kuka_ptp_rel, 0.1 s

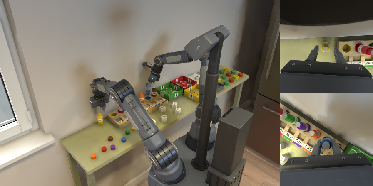R joints 25 27 24 87 -22 49 -26, 563 -282 128, 33 19 -93, 49 -87 -1, 32. L joints -18 46 -7 68 -16 55 4, 631 101 106, 25 -7 -97, -26 -96 0, 49. Torso joints 491. Camera -459 908 1053, 58 -62 -53, -74 -67 -2

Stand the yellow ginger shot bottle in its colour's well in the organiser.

R: PTP_REL {A1 0.89, A2 0.81, A3 0.87, A4 0.50, A5 -1.23, A6 -0.94, A7 0.72}
R: GRIP(28.6)
L: PTP_REL {A1 0.00, A2 0.00, A3 -0.01, A4 0.05, A5 -0.01, A6 -0.05, A7 0.01}
